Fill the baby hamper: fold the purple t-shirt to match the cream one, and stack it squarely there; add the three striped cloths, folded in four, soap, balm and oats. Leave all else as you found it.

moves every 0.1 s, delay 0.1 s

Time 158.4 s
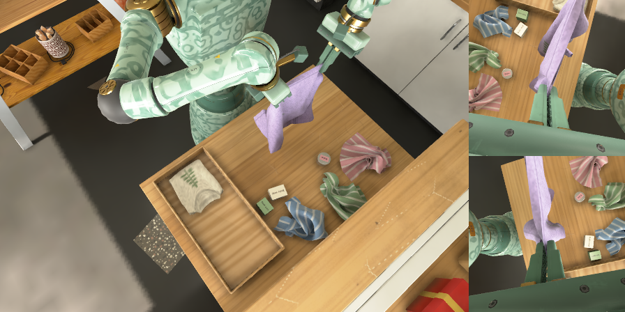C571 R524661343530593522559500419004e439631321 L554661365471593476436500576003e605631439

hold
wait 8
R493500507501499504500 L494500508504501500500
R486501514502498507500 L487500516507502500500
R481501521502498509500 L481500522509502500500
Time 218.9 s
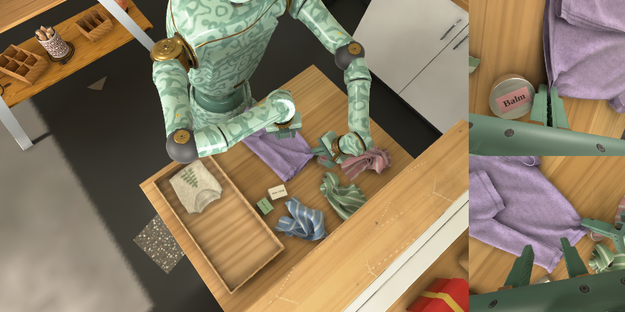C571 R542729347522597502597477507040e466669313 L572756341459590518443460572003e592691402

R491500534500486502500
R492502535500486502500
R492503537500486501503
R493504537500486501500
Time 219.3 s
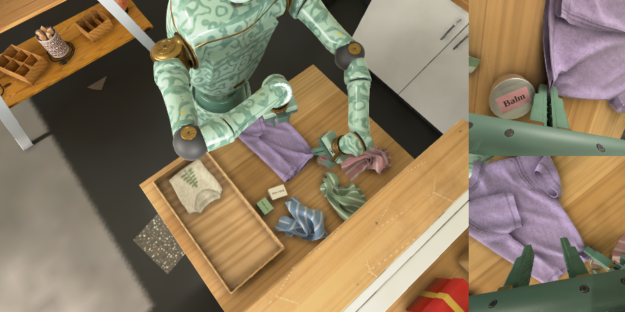C571 R538729362519598505594480527040e471668315 L572756341459590518443460572003e592691402

R494505537500486501500
R495504535500486501500
R496504531500486501500
R497503525500486501500
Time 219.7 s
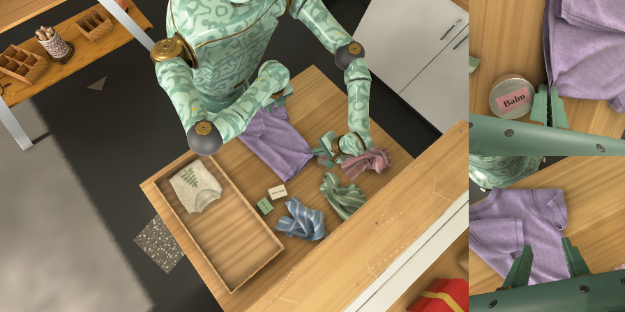C571 R535731379516598509585482549043e482668319 L572756341459590518443460572003e592691402

R497502519500487501500
R498501511500492500500
hold
hold
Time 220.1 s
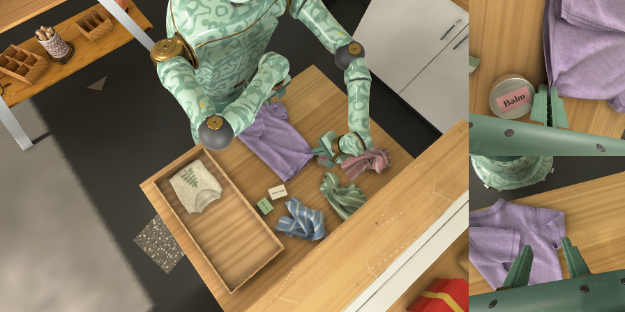C571 R535732386514598511577483561043e486668321 L572756341459590518443460572003e592691402

hold
R501504500505499496500
R502510500508497491497
R503515499510496489500
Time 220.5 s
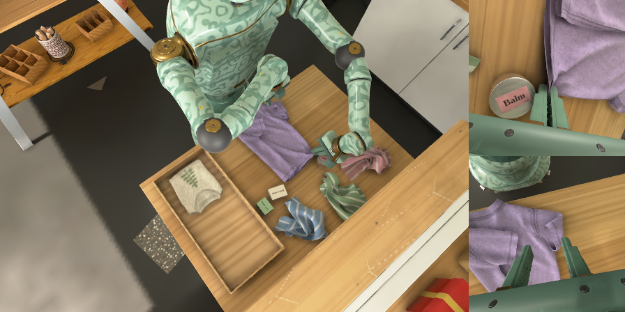C571 R535733386518597515576477561043e484670320 L572756341459590518443460572003e592691402

R504518498510497489496
R503519498510497489500
R503519499510497488500
R502518500510497489500
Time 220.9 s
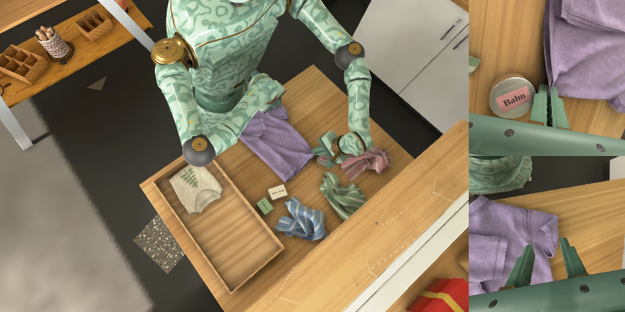C571 R536741385532590530567456560038e473682314 L572756341459590518443460572003e592691402

R502517500509497490500
R503516501505498493500
R503515502502500497497
R504513504
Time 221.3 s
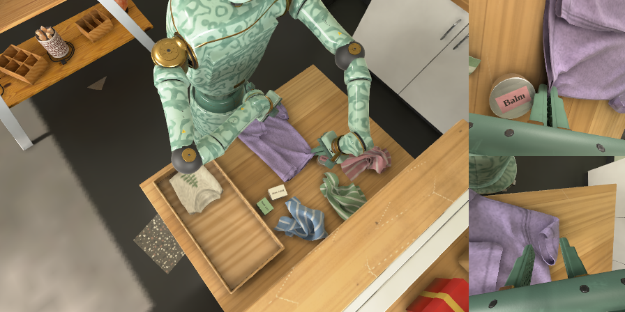C571 R538750385541582540559442557035e463695313 L572756341459590518443460572003e592691402

R506510505
R507505507
R508502508
R509500508
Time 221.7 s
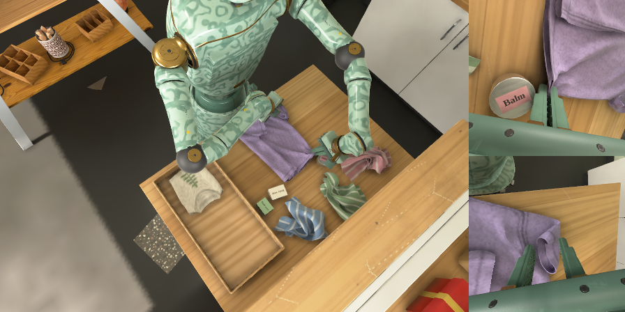C571 R540753387541582540559442557035e466698314 L572756341459590518443460572003e592691402

R508500507
hold
R501500501
hold
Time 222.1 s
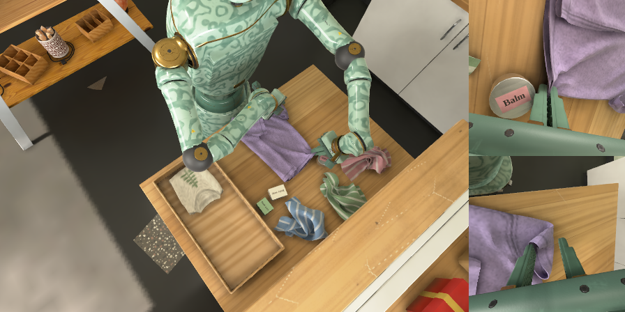C571 R543753390541582540559442557035e470699316 L572756341459590518443460572003e592691402

hold
R501499501500500500493
R502499502500500500486
R502500503
R502500504499500500492
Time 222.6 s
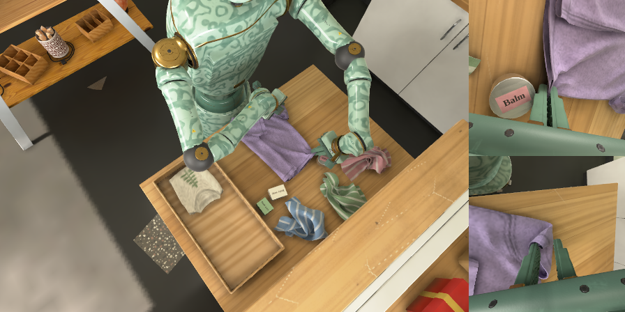C571 R543753390541582540559442556021e471699316 L572756341459590518443460572003e592691402

R502500503
R502500502
R501500502500499499500
hold
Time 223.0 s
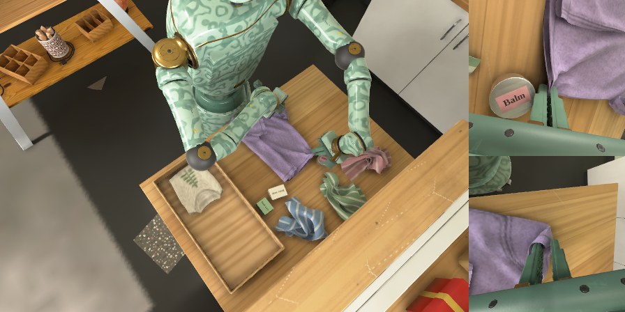C571 R544753391541582540559443557013e472699317 L572756341459590518443460572003e592691402

R499499500500500500500
R499499500500500500493
R500499500500500500493
R500500501500500500494
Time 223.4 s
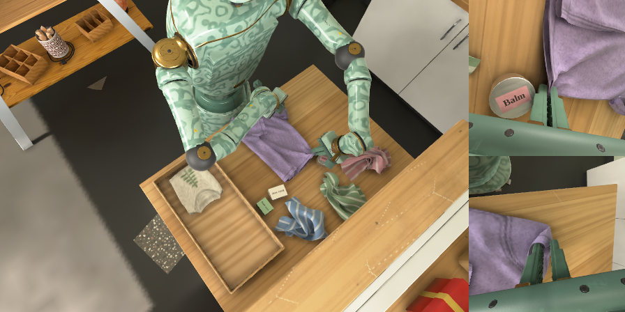C571 R544753391541582540558442557003e472699317 L572756341459590518443460572003e592691402

R500500501500500500495
hold
hold
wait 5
R496497497500499500500 L499498501502495499500
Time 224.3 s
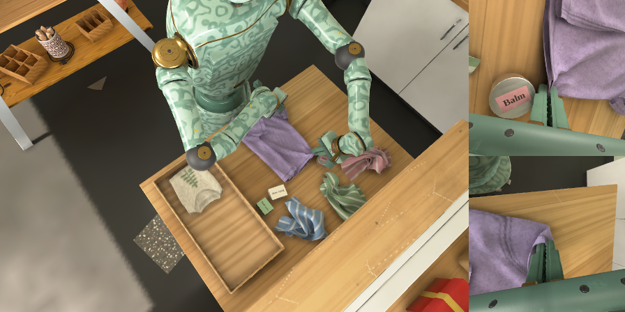C571 R544753391541582540558443557002e472699317 L572756341459590518443460572003e592691402

R491494493500498500500 L499496501505489498500
R487492490500498500500 L498495500506487498500
R486491488500498500500 L497494500505487498500
R485491488500498500500 L497493501505487498500
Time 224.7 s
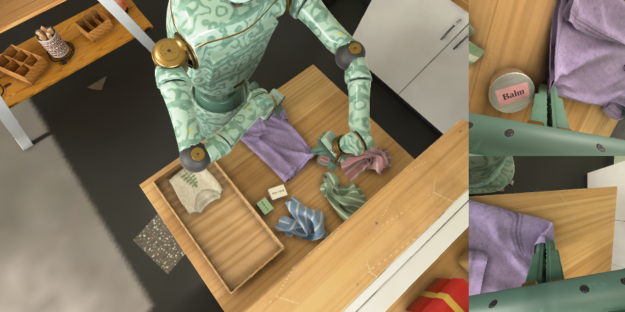C571 R540750387540582541557442559002e466696314 L571754341459589518431456558003e592690403

R484491488500498501500 L498493501506487498500
R485493488500498501500 L498494500506488499500
R486495489500497500500 L497495500506487498500
R488497490 L497496500506485497500
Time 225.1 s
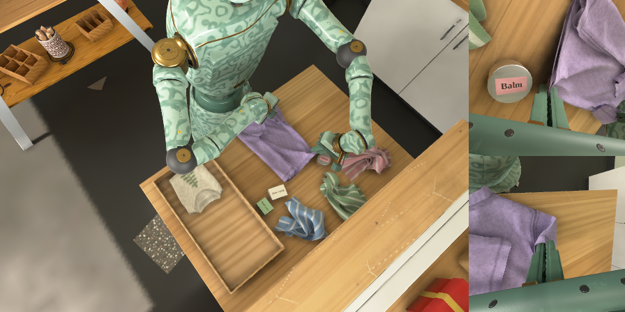C571 R534747382539582542555443560002e459693312 L571752341458589518422454542003e592690403

R490499492500498500500 L498496500507484497500
R491500493500498501500 L498496499507483497500
R491500493500497501500 L497497499507483497500
R491500493500497500500 L497497499507483497500
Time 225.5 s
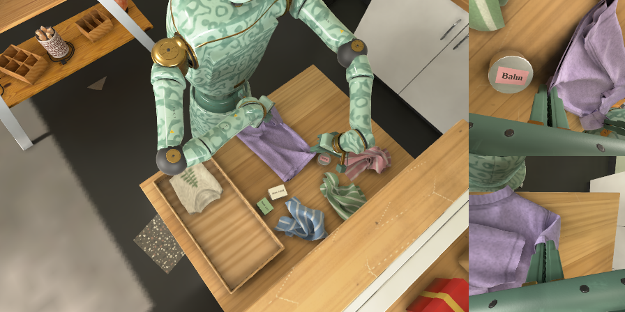C571 R530747379537582544553443562002e453691311 L570750341457589518412455517003e593689403

R492499493500498500500 L496497499507483497500
R492499494500498500500 L496497498507483497500
R492500494500497500500 L496498498507483496500
R493500494 L496498498507483496500
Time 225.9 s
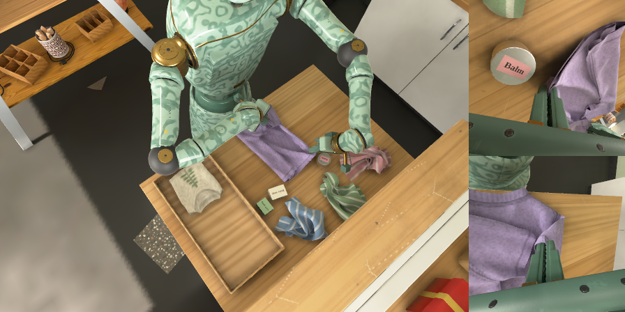C571 R526747376536582545551443564002e448690311 L568749340457589517410458489003e593689403

R493499494500498500500 L496498498507483497500
R493499495500498500500 L496498498507483497500
R493500495500497500500 L496498497507483497500
R493500495 L496498497507483497500
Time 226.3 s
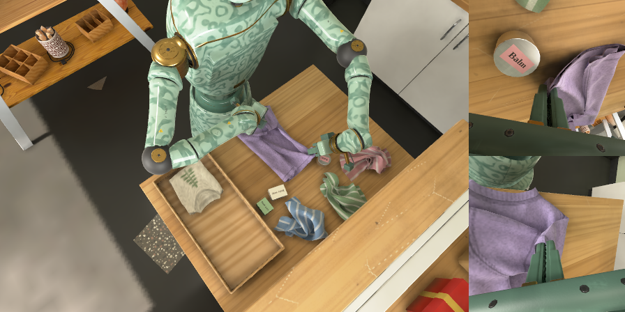C571 R523747373534582546549442566002e443689311 L566749339457589516414465462003e592689403

R493500495500498500500 L497499498507483496500
R494500495500497500500 L497499498507483496500
R494500495499497500500 L496499498507483497500
R494500496 L496500497506484497500
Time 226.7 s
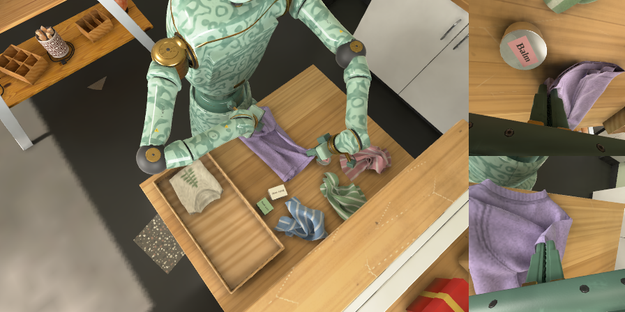C571 R520747370532582548546443568002e439688311 L565748338458590515427476436003e591689402

R494500496500498500500 L496500497505484496500
R494500495 L496500497505484496500
R494501495500498500500 L497501497505484496500
R494502495 L496502497505484496500
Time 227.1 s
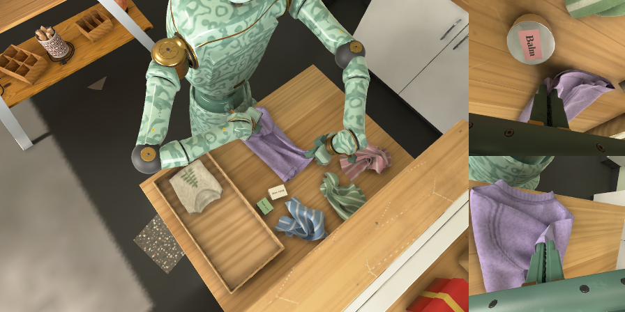C571 R518747368531582548544442569002e437688311 L564749336460591513441485420003e591689402

R494503495500499500500 L496502497505484496500
R494503496500498500500 L496502497504484496500
R494503496 L496503496504484496500
R495503495 L497503497505484496500
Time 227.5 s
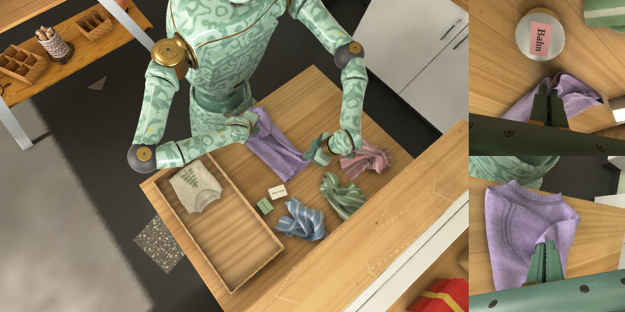C571 R516748366530582549543442570002e434688312 L562750335462592510462494408003e591690401

R495503496500498500500 L496503497505484496500
R495503496 L496502497505484496500
R495503497500498500500 L497502497505484496500
R495503497 L497502497505484496500
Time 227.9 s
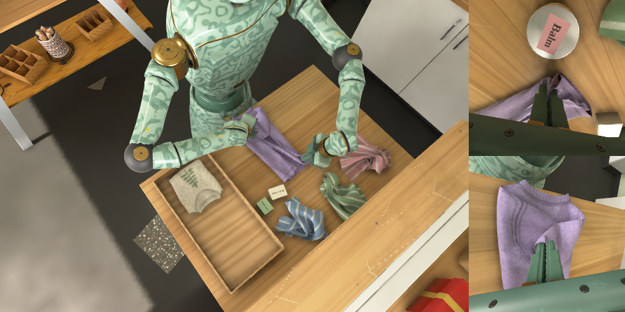C571 R514750364529582550541442571002e431688312 L560751333465593509485504401003e589691400

R495503497499499500500 L497503497505484496500
R496503497499498500500 L498502498505484496500
R497502497500498500500 L498502499504484496500
R498502498 L498501499504484496500
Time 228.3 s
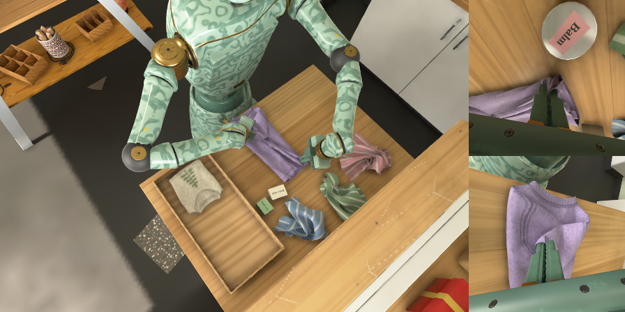C571 R512752362528582550539443572002e429689313 L559753332469595508512512401003e587691399

R498501499500498500500 L499501499505485496500
L499500499503490497500
hold
hold
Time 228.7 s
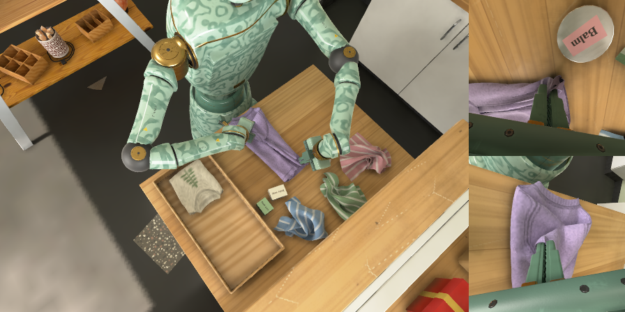C571 R511752362527582551538443572002e429689313 L559753332472596508527516405003e586691398

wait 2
L500501501
L501503501
L501504501
L500505501
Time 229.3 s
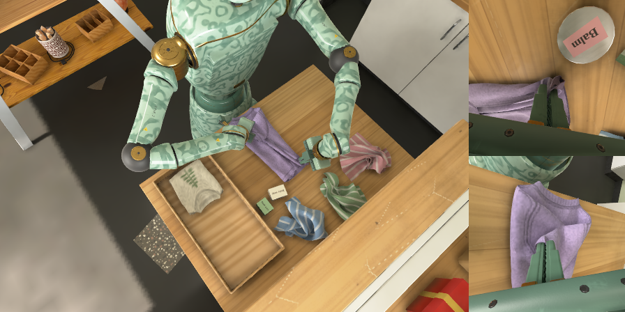C571 R511752362527582551538443573002e429689313 L559754332472596508527516405003e586692399

L500506501
L500499500
hold
hold
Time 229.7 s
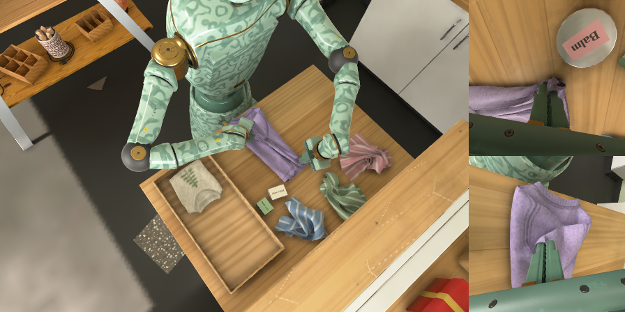C571 R511752362527582551538443573002e429689313 L559755332472596508527516405003e586692399

hold
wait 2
L500500501
L501500502
L504500503
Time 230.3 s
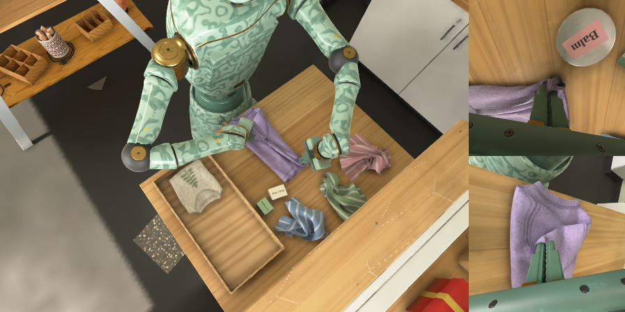C571 R511752362527582551538443572002e429689313 L559755332472596508527516405003e586692399

L506500505
L507500506
L508500506
L507500505
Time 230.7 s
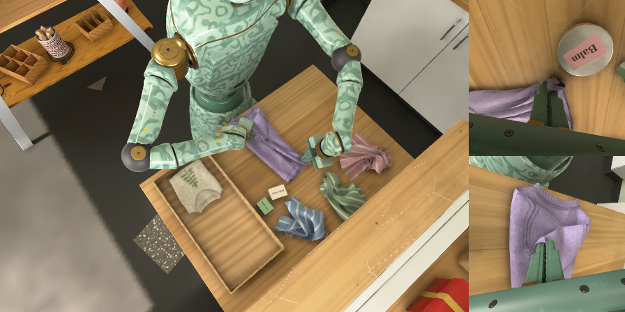C571 R511752362527582551538443572002e429689313 L562755334472596508527516405003e589692400

L506500505
L505500504
L503500502
hold
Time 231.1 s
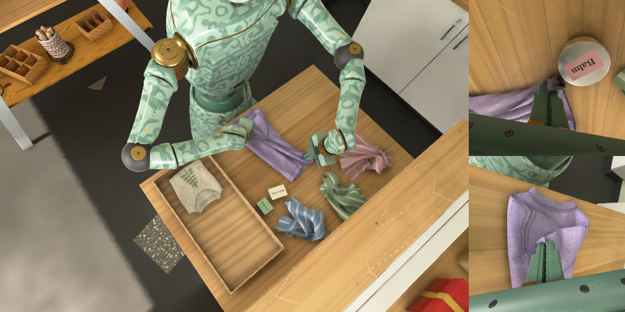C571 R511752362527582551538443572002e429689313 L564755335472596508527516405003e591692402

hold
hold
R500499501500500500510 L500499500501500500510
L500498500501500500513
R500500500 L500497500
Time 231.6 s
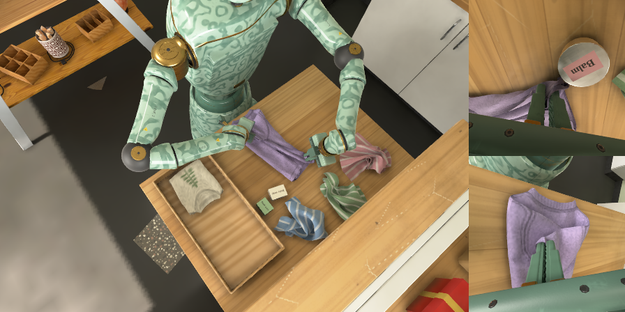C571 R511752362527582551538443572011e429689313 L565755335472596509527516405013e591692402

R499499500 L500496501
R498495498 L499490500
R496490495500500500504 L498483499499499500504
R495486492 L497479499
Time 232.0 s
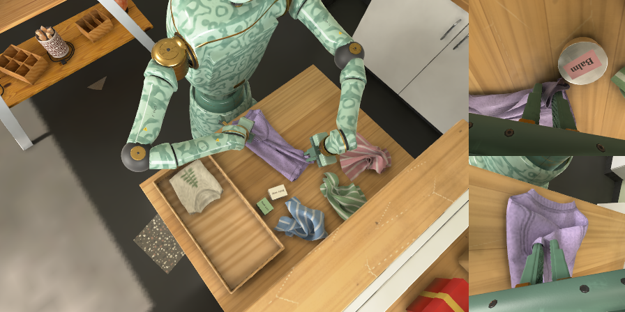C571 R511751362527582551538443573012e429688313 L565753335472596509527517405016e591690402

R495484491 L498478499499501500500
R496486491499504501500 L500480500497505500500
R497488491497508502505 L502484503494510500504
R498490491497509503500 L505486507492512500500
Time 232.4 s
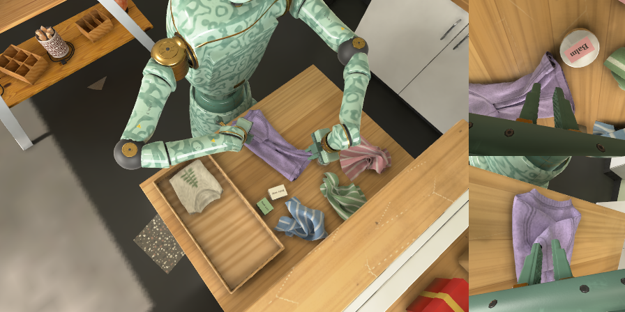C571 R509745357528583549541444571021e424684314 L564743335472596506523513403024e594685404

R499491491497509503500 L506487509492512500500
R499492492497509503500 L507488511492513500500
R499491492497509502505 L508488513492513500503
R500491491497509502500 L509489514492512500500
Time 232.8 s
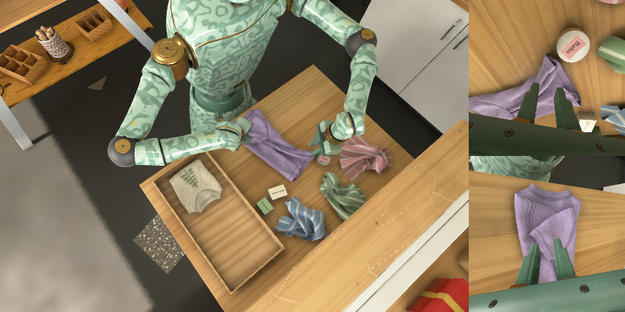C571 R508741354530586542552448568021e422682314 L567739338473596500507502400024e600683409

R501492492497509503500 L510490514492512500500
R501493492497510503500 L509492514492512500500
R501493492497510503504 L507494513492512500503
R502493492497509502500 L505495511492512500500
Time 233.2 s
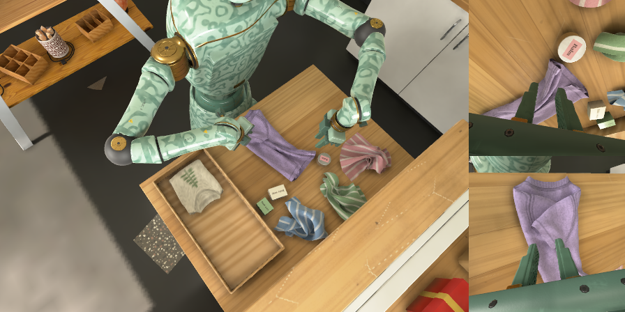C571 R509738350532588534563453562026e421680315 L571734344473596493488489401027e607682418

R503494493497509503503 L504497509492512500500
R504494494499511504500 L503498507493511500500
R505493493501513505503 L502499506494510500500
R506493493503514505500 L501499505494509500500
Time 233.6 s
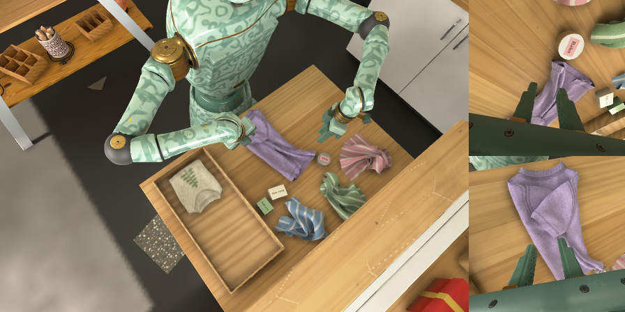C571 R510735347533591526574458553033e422678314 L573733348472595486472478407030e611682425

R508493493503514505503 L500500505494509500503
R509493493503514505500 L500500505494508500500
R509493492503514505503e511492497 L500499506494508500500
R509494492503513505500 L500499505494509500500
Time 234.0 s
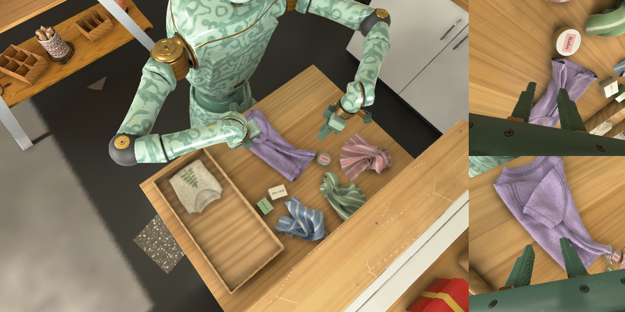C571 R513732343531592523586463534039e426677313 L573733350470594481460470414033e614684429

R509494492502513505500 L500500505494509500500
R509495493503514505500 L500500504494509500500
R508495493503514505505 L500499504494509500500
R507495493503514505500 L500499503494508500500
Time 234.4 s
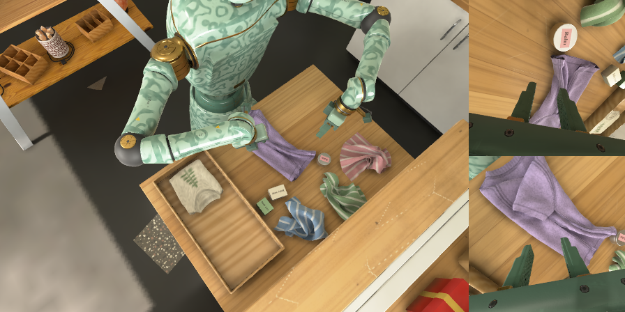C571 R518730340528594521594469512047e432674312 L573733352467591476447461424033e616686434

R507495494502514505503 L499500502494508500503
R506496496502514505500 L499500502494509500500
R504497497503513504500 L500499502494508500500
R502499499502508503500 L500499501496505500500
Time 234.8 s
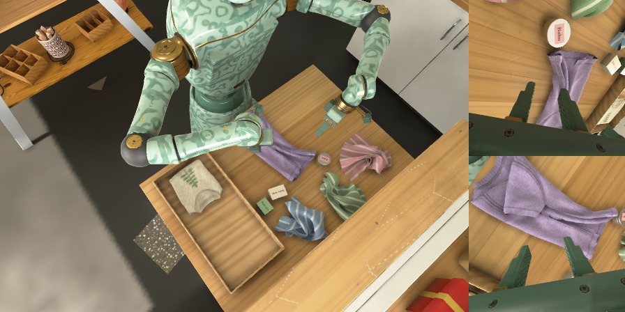C571 R521728337525595519597477491050e436673311 L574733353464589473438455435036e617687437

L499499501
hold
R499499500
R498499500 L498500500500500499505
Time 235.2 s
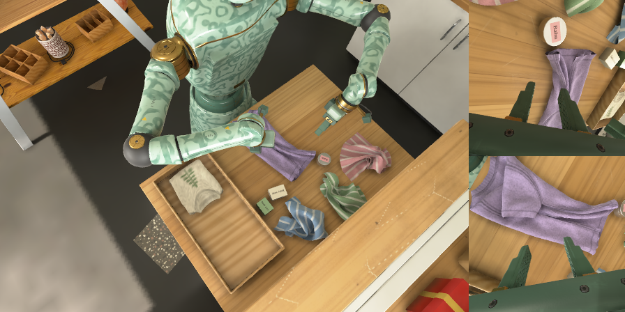C571 R521728337524595519597479486050e437673311 L573733353463588471437454438036e617687438

R493499500 L491502499503499496500
R486498499499500500500 L482504497506498493506
R479497499499500501500 L472506495507498492500
R475497499499500501500 L465507493507498492506
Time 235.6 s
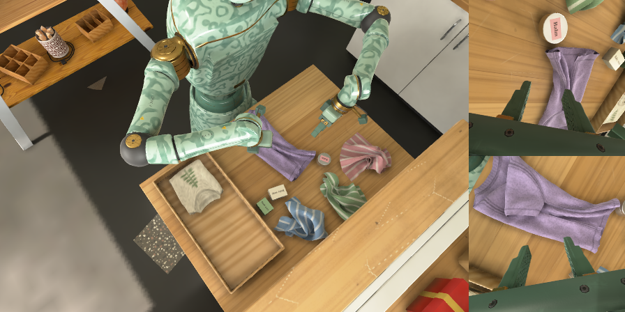C571 R517728336524595518597478486050e431672312 L568734352470592476435461435047e614685430

R473497499499500501500 L462508492507498492500
R472496498499500501500 L460508492506498492507
R472497499499500501500 L462509492506498492500
R473497501499500501500 L465510492507498492506
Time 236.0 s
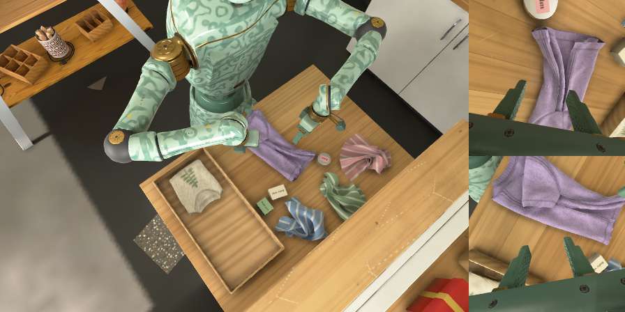C571 R507727336523596517597479486050e423673314 L554738349480597484433474430060e607683417

R476498502499500502500 L472511493507498492500
R479498503499500502500 L479511494506498492500
R482499505499500502500 L487515495505499493500
R485499506498500503500 L492519495504499494500
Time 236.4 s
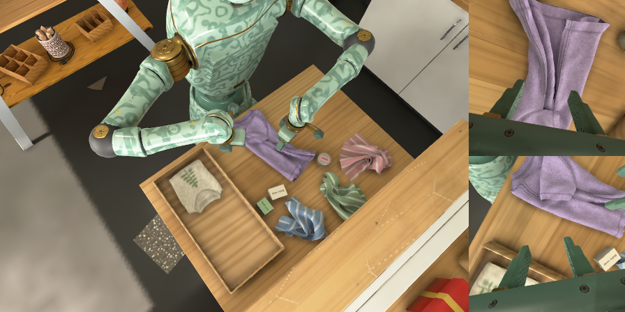C571 R496726336521596516597481486050e413673318 L541743346492599494433490426066e594681403

R488500506498500503500 L495520496503500495500
R491500505498500503500 L497517498503500496500
R494500504 L499510500
hold
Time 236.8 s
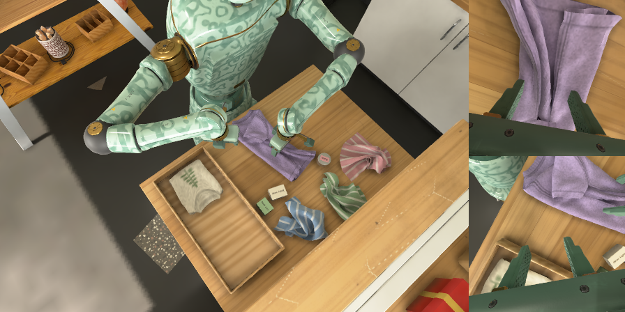C571 R491726338518598513598484487050e409673320 L539751344499600500433499425066e587684398

hold
hold
hold
L499501500
L499503500
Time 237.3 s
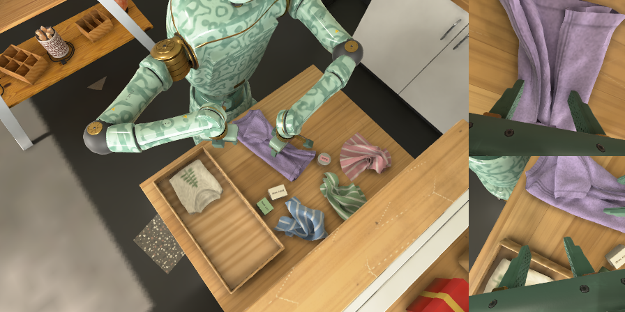C571 R490726339517598513598485487050e409673320 L539752344500600500433500425066e587684398

L499505500
R500499500 L499505500
L499505500
L499505500
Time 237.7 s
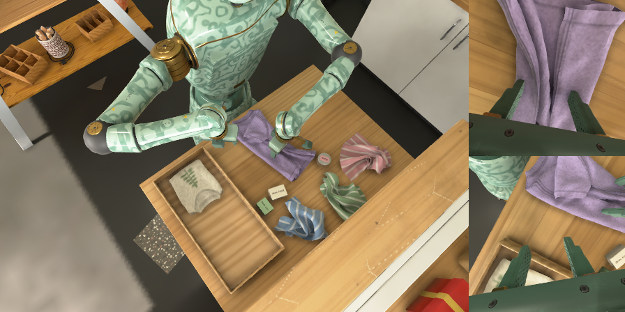C571 R491726338517598513598485487050e409673320 L538754344500600500433500425066e586685397

L499505501
L498505501
L498505500
L499505500
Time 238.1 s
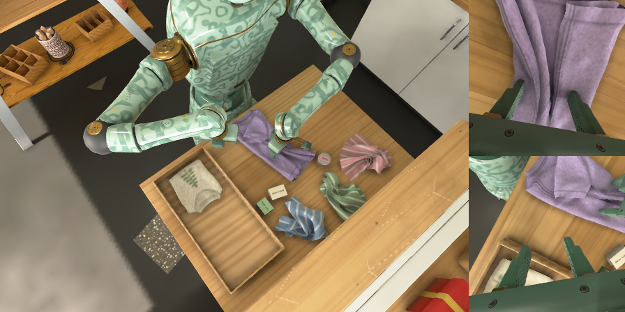C571 R491726338517598513598485487050e409673320 L538756344500600500434500425066e585687397

L500499501
hold
L500500500
hold
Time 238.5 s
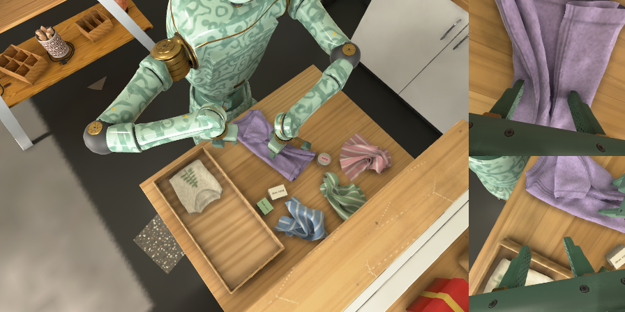C571 R491726338517598513598485487050e409673320 L538756344500600500433500425066e586687397

hold
hold
L500500501500500499506
L501500502
L502500502500500500508
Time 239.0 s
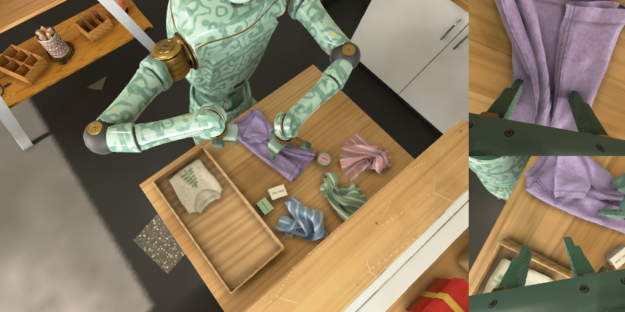C571 R491726338517598513598485487050e409673320 L538756344501600500433500425072e585687397

L502500502
L502500503500500500506
L502500503
L502501503500500500506
